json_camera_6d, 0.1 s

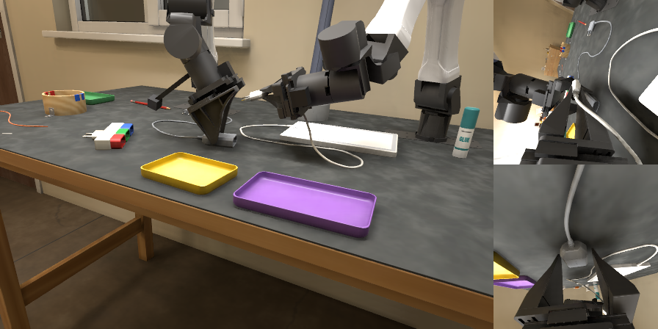R -64 -60 676, 47 85 24, 14 -34 93, 52. L 40 -145 679, -87 5 49, 26 89 37, 12. Camera 206, 4 -93 -36
{"right": {"position": [-0.064, -0.060, 0.676], "rotation": [-0.869, 0.407, 0.281, 0.140, -0.342, 0.929], "gripper": 0.052}, "left": {"position": [0.040, -0.145, 0.679], "rotation": [0.420, -0.446, 0.790, 0.261, 0.893, 0.366], "gripper": 0.012}}

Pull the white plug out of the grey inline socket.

{"right": {"position": [-0.064, -0.060, 0.676], "rotation": [-0.870, 0.405, 0.281, 0.140, -0.342, 0.929], "gripper": 0.052}, "left": {"position": [0.040, -0.146, 0.679], "rotation": [0.421, -0.446, 0.790, 0.260, 0.894, 0.365], "gripper": 0.002}}
